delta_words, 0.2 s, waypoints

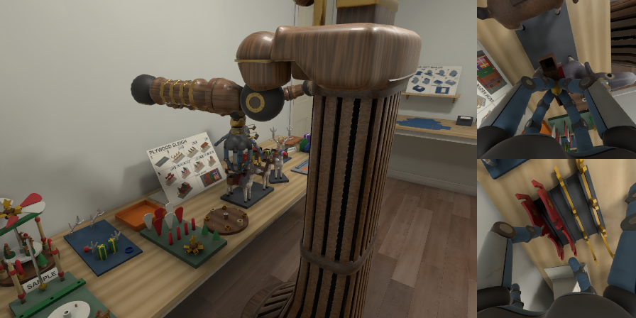R -14 596 1714, -11 99 7, -21 5 -98, 86, tips 0 -53 179, 146 0 157, 0 52 179, -146 0 157. L -10 533 1271, 0 100 0, 98 0 -20, 17, tips 0 19 178, 18 0 179, 0 -18 178, -18 0 179. Base. Camera 711, -1 35 93, 100 2 0

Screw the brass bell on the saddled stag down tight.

R right 0 tipaway 0 open 1i500500500m500500500r500500500 L near 1 cw 24 close 15t500492496i487500493m500511494r514500492 B500500500
